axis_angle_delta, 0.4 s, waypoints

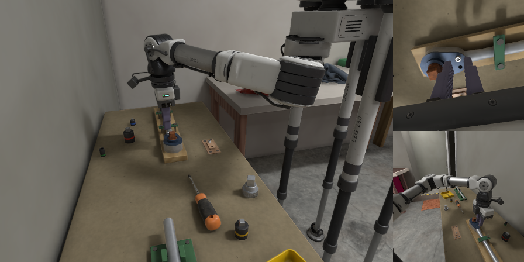R 699 -15 84, 0 0 -100, -6 -100 0, 18. Camera 799 677 392, -24 -87 -44, -96 29 -4

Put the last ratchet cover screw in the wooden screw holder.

position: 0.0 0.1 -2.3; rotation: -0.23 -0.97 0.05 0.2
